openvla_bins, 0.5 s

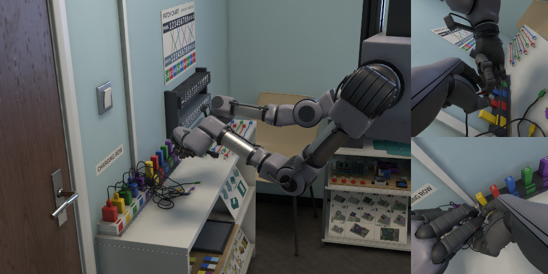R -82 69 1750, -31 75 -58, -73 20 65, 0, tips 15 35 108, 22 55 110, 5 45 63, -12 43 56, -28 40 51. L -87 49 1741, -40 56 73, -1 79 -61, 23, tips 21 -28 125, 22 -66 126, 5 -66 125, -11 -33 67, -26 -32 61. Base. Camera 785, -3 -94 -34

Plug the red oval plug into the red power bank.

128 128 128 128 128 128 0 128 128 128 128 128 128 128 128 128 128 128 128 128 128 128 128 128 128 128 128 128 0 128 116 127 126 149 120 128 128 128 128 128 128 128 128 128 128 128 128
